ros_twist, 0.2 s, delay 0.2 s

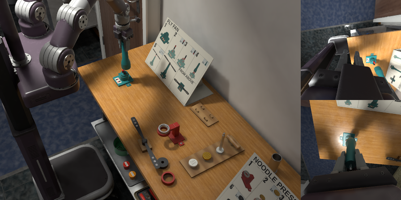R 447 68 1037, 1 0 -100, 31 -95 1, 28. L 273 321 1059, 0 0 -100, 95 -31 0, 24. Base. Camera -108 -1237 2121, 33 61 -72, 88 -48 0

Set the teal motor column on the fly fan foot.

right_twist: {linear: {x: 0.001, y: 0.001, z: -0.012}, angular: {x: 0.00, y: 0.00, z: 0.00}}
right_gripper: {position: 0.000}
left_twist: {linear: {x: 0.001, y: -0.002, z: 0.000}, angular: {x: 0.00, y: 0.00, z: 0.00}}
left_gripper: {position: 0.024}
cmd_vel: {linear: {x: 0.000, y: 0.000}, angular: {z: 0.00}}
